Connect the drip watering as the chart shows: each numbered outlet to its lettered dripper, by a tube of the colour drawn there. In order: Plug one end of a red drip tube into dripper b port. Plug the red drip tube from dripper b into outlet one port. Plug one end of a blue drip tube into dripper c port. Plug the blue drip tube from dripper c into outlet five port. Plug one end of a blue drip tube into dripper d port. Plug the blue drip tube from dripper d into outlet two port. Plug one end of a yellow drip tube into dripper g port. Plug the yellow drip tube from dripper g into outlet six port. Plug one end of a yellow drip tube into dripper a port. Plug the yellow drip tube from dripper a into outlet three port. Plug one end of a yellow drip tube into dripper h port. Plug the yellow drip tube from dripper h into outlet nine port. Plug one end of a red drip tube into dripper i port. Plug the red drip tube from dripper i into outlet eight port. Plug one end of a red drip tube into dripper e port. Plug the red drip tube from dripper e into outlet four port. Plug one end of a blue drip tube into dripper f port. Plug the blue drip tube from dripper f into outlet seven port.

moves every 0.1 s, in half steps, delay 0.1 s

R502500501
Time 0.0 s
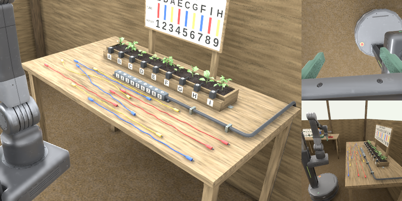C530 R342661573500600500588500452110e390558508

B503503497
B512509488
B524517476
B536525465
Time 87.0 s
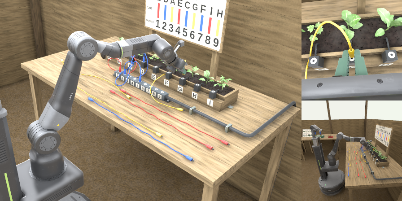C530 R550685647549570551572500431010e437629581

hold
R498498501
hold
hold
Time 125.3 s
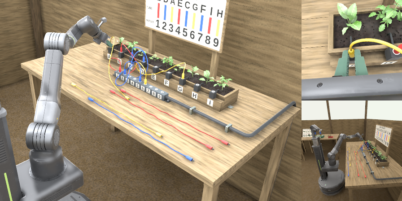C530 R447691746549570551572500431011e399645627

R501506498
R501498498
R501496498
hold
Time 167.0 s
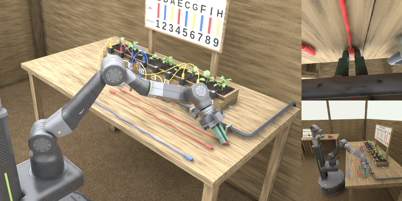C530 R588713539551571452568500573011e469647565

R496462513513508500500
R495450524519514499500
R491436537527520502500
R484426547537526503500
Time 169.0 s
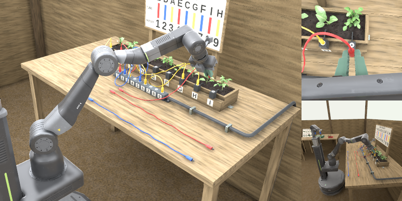C530 R579671611544577546578493437011e462642573

R529556521515512498500
R517554505509506498500
R506540500504504499500
R501528498
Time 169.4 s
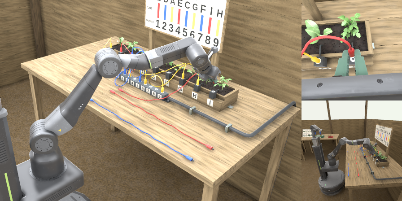C530 R585682615548572551573500431011e463643573

R496512499
R496502499
hold
hold
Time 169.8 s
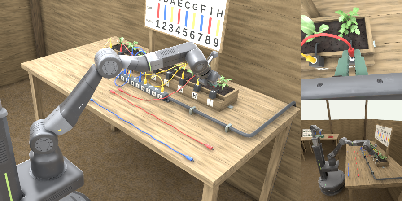C530 R585685615548572550572500431011e463643573

hold
hold
hold
hold
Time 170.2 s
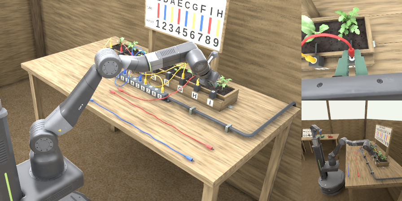C530 R585685615548572550572500431011e463643573

hold
hold
hold
hold
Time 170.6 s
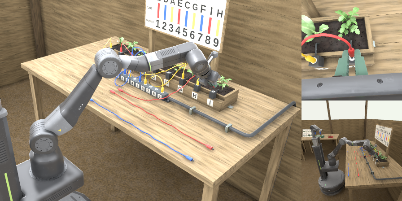C530 R585685615548572550572500431011e463643573

hold
hold
hold
hold
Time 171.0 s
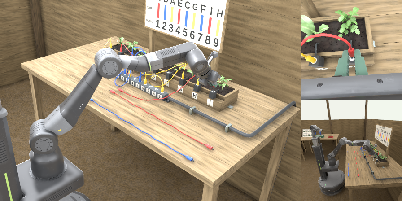C530 R585685615548572550572500431011e463643573

hold
hold
hold
R498500499
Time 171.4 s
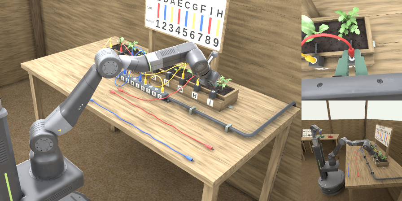C530 R585685615548572550572500431011e463643573

R496506501
R495514503
R495516503
R496516501
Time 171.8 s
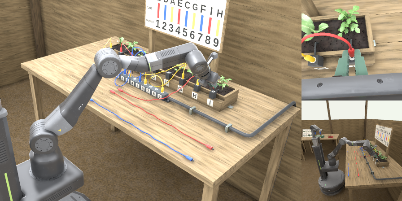C530 R584687615548572550572500431011e463643574

R496514499
R498514499
R498518499
R498522499
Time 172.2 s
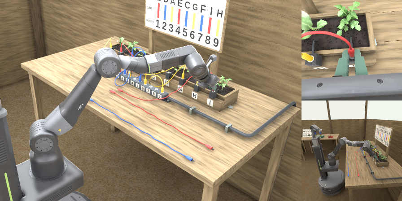C530 R584690615549571551572500431011e463643573

R498524501499500502500
R498526501
hold
hold
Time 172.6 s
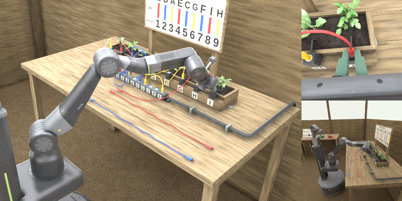C530 R584691615550570551572500431011e463642573

R498508501
R498498501
R498496501
hold
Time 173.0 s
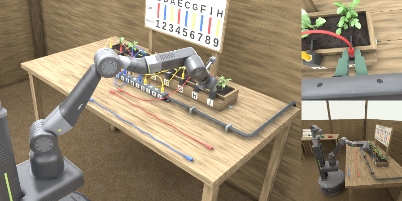C530 R584691615549571551572500431011e463643573

hold
R498496499500500500513
hold
hold
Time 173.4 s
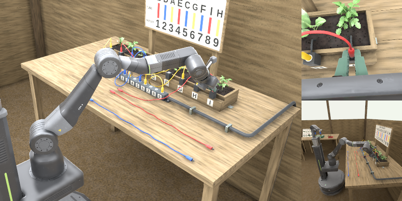C530 R584691615548572550572500431011e463643573

hold
hold
hold
R494496498
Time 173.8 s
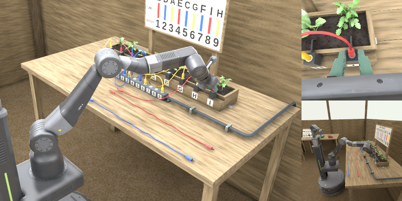C530 R584691615548572550572500431024e463643573

R491490495
R483476487
R474464475501502502500
R459454469500506508500
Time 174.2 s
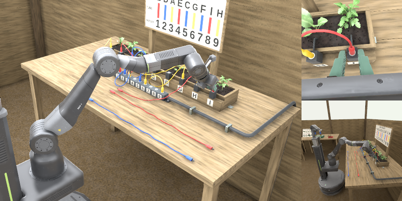C530 R581687612548572550572501430024e460640572

R445450467500512515500
R432452475499518525500
R419462484500524535500
R408476500499530544500
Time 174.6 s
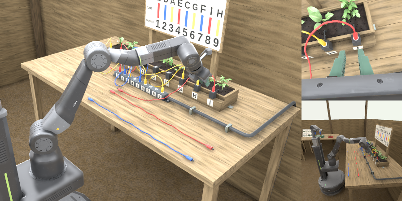C530 R568678607541579545561512422024e451633569

R400492514499536552500
R396504527500540556500
R394510533499542560500
R388510537499544560500
